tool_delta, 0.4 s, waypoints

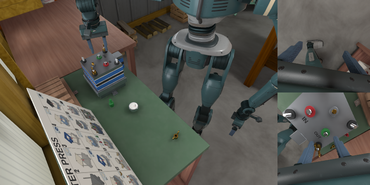R -219 497 707, 0 100 0, -97 0 -23, 52. L 521 1038 582, 0 100 1, -61 1 -80, 110. Camera 1533, -5 75 65, 100 7 0

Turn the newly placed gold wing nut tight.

R486526500499499474499 L500500500
